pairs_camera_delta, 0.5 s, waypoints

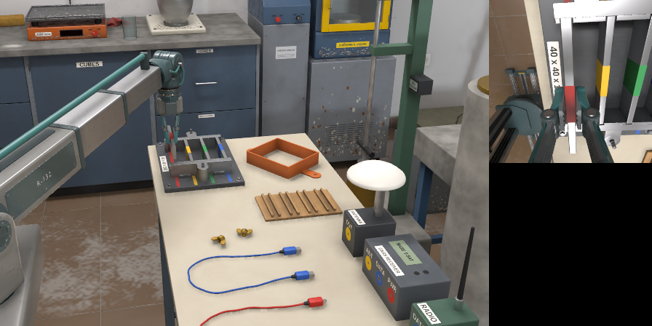R -219 -75 1816, 0 90 43, 98 -8 19, 10. Base. Camera 804, 0 -90 -43

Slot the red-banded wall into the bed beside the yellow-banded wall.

position x=-1 y=+8 z=+6 rotation rx=-3.7 ry=+0.3 rz=-0.7 grip=-10 | base forward=+0 left=+0 turn_left=+0.0
